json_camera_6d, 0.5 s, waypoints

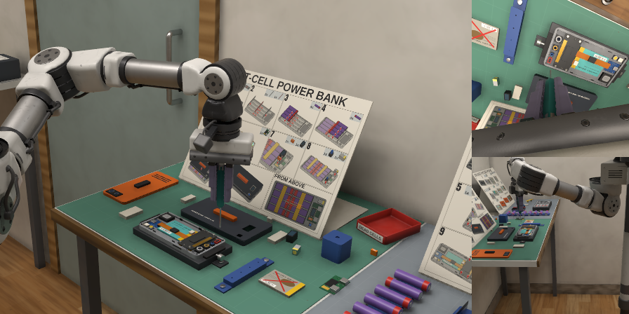R -28 70 1133, -3 92 38, -99 -8 13, 14. Base. Camera 1466, 3 -92 -38
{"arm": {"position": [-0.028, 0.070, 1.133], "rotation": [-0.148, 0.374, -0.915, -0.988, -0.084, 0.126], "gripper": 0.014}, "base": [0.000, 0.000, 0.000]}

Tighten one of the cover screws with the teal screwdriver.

{"arm": {"position": [-0.040, 0.078, 1.137], "rotation": [0.039, 0.382, -0.923, -0.999, -0.011, -0.047], "gripper": 0.000}, "base": [0.000, 0.000, 0.000]}
